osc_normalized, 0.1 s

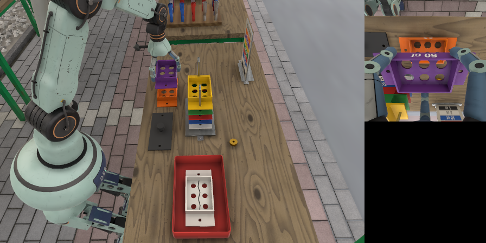R 272 374 139, 1 0 -100, 49 87 1, 115, tips 0 -67 149, 54 27 148, -59 33 147. Base. Camera 406 -568 823, -5 68 -73, 100 1 -5

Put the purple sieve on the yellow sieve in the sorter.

[0.042, -0.052, 0.130, 0.000, 0.000, 0.000, -0.40, 0.000, 0.000, 0.000, 0.000, 0.000, 0.000, 0.000, 0.000, 0.000, 0.000, 0.000, 0.000]
